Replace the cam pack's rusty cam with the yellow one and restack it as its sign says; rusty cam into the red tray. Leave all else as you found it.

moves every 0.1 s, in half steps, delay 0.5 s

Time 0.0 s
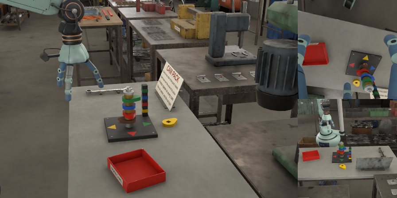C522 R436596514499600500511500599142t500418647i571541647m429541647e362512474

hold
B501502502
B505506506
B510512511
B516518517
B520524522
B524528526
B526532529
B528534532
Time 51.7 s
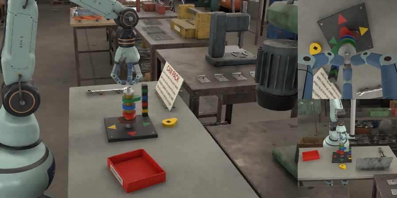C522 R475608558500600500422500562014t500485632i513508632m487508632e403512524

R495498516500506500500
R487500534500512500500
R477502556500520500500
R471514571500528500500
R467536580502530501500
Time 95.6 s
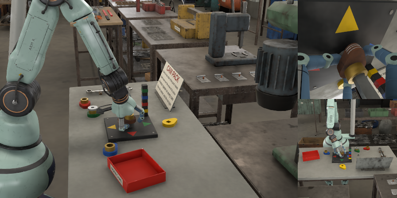C522 R475649557515588545528452583050t500480633i534519647m466520647e423518527

R501502503m514494497
hold
Ri487493496m513495496
hold
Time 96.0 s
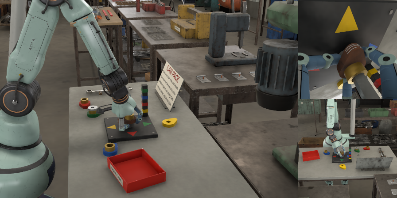C522 R475649557515588546528452583039t500480633i528515649m473514649e423518527

R501500503
R501494503
R501486503
R501476503
R501468503
R500464500
R500466500
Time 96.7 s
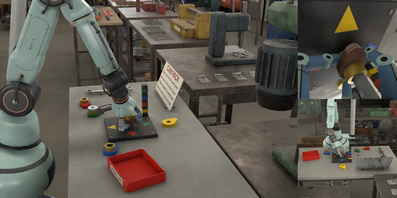C522 R475649557515588546528452583038t500480633i527514650m474513650e423518527

R500468500
R498460496
R498460496
R499466497
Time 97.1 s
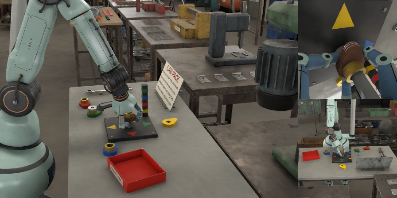C522 R476645558515587546528451583039t500478635i528512650m474512650e421517526

R499468497
R498472496
R499484497
R499496497
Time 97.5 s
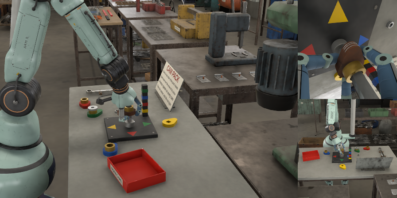C522 R476639558515588545528453584037t500478635i528512650m474511650e414515526

R499500497
hold
hold
Rt500499500i516509500m484509500
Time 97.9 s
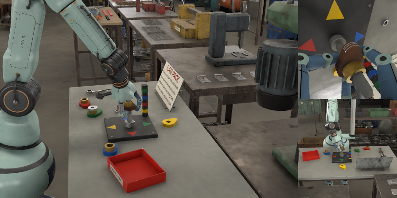C522 R475634558515588544528453584037t500479635i527512650m474511650e409514526

Rt500499500i517510501m484509501
Rt500501500i518510501m483510501
R500508500t500501500i513507499m485508499
Ri503502499m495503499
Ri498499499m500500499
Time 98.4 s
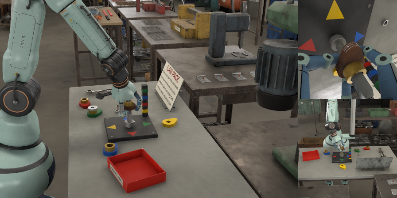C522 R476634558515588545528453584036t500480634i527512650m474511649e409514526

Ri496500499m503500499
Ri497501498m503501498
Ri498502498
Ri500502498m500502498
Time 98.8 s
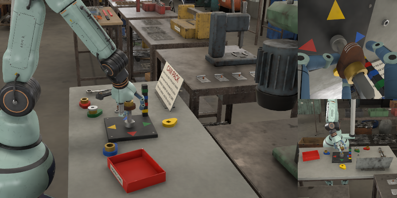C522 R476635557515588545528453584065t500479634i546523651m455522650e410514526

Ri500501498
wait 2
R497500494
R495498485
R494494483i500501500
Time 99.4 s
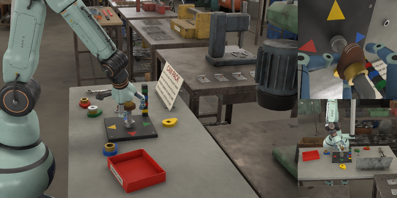C522 R476635557515588545528453584062t500479634i542524648m458523647e410514526

R496490484
R496474491
R499454497
R500438500
R500428500
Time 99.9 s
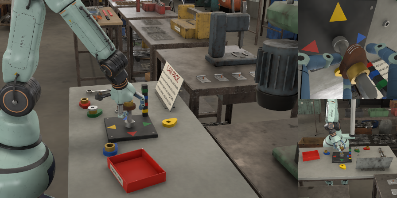C522 R475635556515588545528453584063t500479634i542524647m458524647e409514526

R500418500
R502414501
R500434500500500500500
R500462500
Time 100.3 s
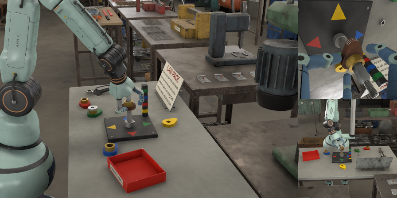C522 R474627554515588545528453584063t500479634i542524647m458524647e404512525

R502482501
hold
hold
hold
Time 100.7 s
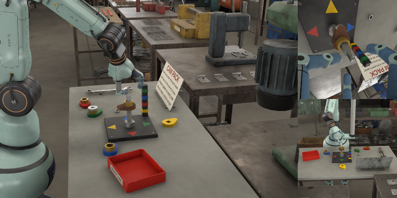C522 R474610554515588544528453584063t500479634i542524647m458524647e391511525

Rt500497502i502501500m499501500
Rt500484510i509505502m492505502
Rt500462515i519511502m482511502
Rt500448510i525514500m475514500
Rt500455502i521512498m479512498
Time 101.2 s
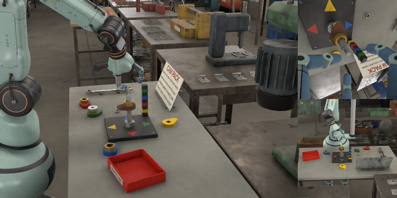C522 R474607554515588544528453584063t500479634i542524647m458524647e388511525

Rt500473497
Rt500488498
Rt500496499
Rt500500499
R501500503495500501500t500514500i490494500m510494500
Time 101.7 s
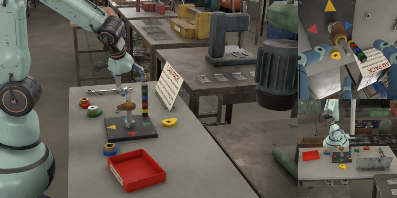C522 R474607554515588545528453584111t500445649i558534649m442534649e388511525

R501498505483500506500
R504498514465500512500t500512500i491494499m509495499
R508496523448500518500t500507500i491495499m508495499
R509496524446500517500t500505500i490494500m509495500
